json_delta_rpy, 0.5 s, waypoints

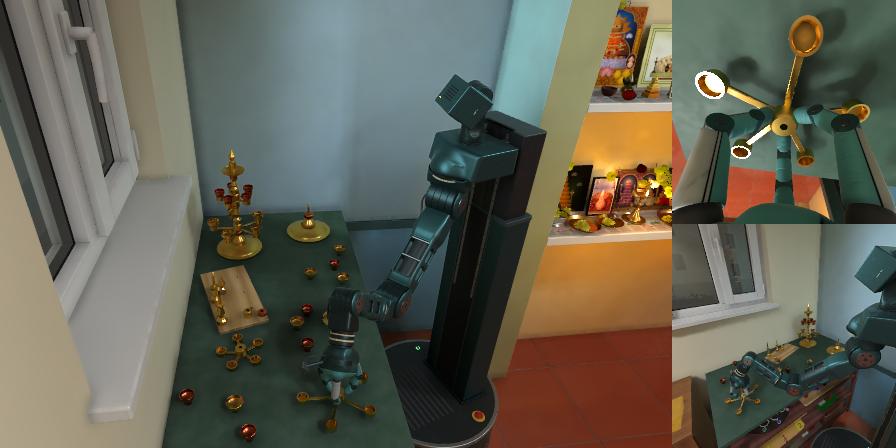R 571 262 42, -1 0 -100, -61 -79 0, 28, tips 0 -23 151, 19 11 151, -19 11 152. Base. Camera 980 967 1019, -41 -75 -51, -89 46 3

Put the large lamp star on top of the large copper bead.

{"arm": {"position": {"x": 33.1, "y": -107.9, "z": 38.4}, "rotation": {"roll": -0.2, "pitch": -0.3, "yaw": -8.2}, "grip": 0.08, "thumb": {"thumb_x": 0.0, "thumb_y": 13.5, "thumb_z": -6.0}, "index": {"index_x": -16.0, "index_y": -10.0, "index_z": -8.5}, "middle": {"middle_x": 17.5, "middle_y": -10.5, "middle_z": -10.0}}}
